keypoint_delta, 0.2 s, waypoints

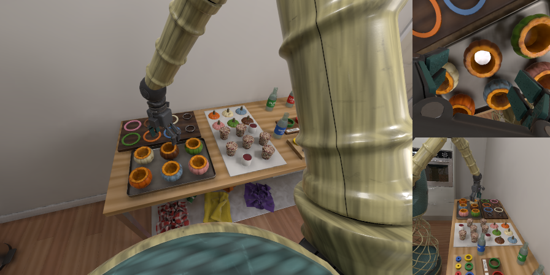R -180 492 490, 0 100 -1, 89 0 -46, 102. Base. Head -16 45. Camera 619, 0 71 70, 100 0 0

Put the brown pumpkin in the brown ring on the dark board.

R498519500503500507496501493 B500500500
